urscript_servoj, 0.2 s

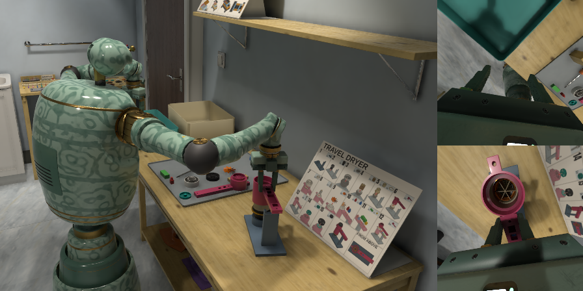R joints 86 103 -72 105 131 -114 -8, 333 -569 179, -1 -2 -100, 76 -65 0, 32. L joints 107 64 -86 116 139 -121 105, 439 301 211, 0 0 -100, 19 -98 0, 80. Torso joints 273. Base. Camera -628 -1230 792, 68 63 -38, 68 -73 3
servoj([1.5032, 1.7909, -1.2630, 1.8346, 2.2851, -1.9971, -0.1453]) # right
rq_move(181) # right
servoj([1.8746, 1.1233, -1.4966, 2.0326, 2.4320, -2.1198, 1.8371]) # left
rq_move(69) # left
set_torso([0.273])
set_base([0.000, 0.000, 0.0000])

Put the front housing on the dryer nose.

servoj([1.5037, 1.7903, -1.2809, 1.8369, 2.2681, -1.9755, -0.1551]) # right
rq_move(203) # right
servoj([1.8731, 1.1233, -1.4965, 2.0322, 2.4307, -2.1188, 1.8358]) # left
set_base([0.000, 0.000, 0.0005])
